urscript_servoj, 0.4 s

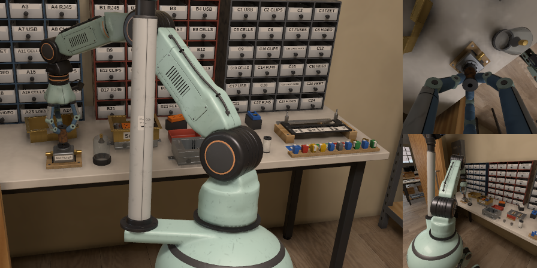R joints -58 38 71 -10 66 -150, 315 506 122, -1 0 -100, -86 -52 1, 21, tips 0 -18 146, 16 9 146, -16 9 146. Torso joints 155. Base. Camera -1046 99 740, 91 -2 -41, 0 -100 6
servoj([-1.0039, 0.6586, 1.2342, -0.1734, 1.1509, -2.6179])
rq_move(217)
set_thumb([0.000, -0.018, 0.146])
set_index([0.016, 0.009, 0.146])
set_middle([-0.016, 0.009, 0.146])
set_torso([0.155])
set_base([0.000, 0.000, 0.0000])

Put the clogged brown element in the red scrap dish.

servoj([-0.9691, 0.5736, 1.2523, -0.1646, 1.2088, -2.6269])
rq_move(244)
set_thumb([0.000, -0.005, 0.140])
set_index([0.000, 0.000, 0.137])
set_middle([-0.001, 0.000, 0.137])
set_base([0.000, 0.000, 0.0001])
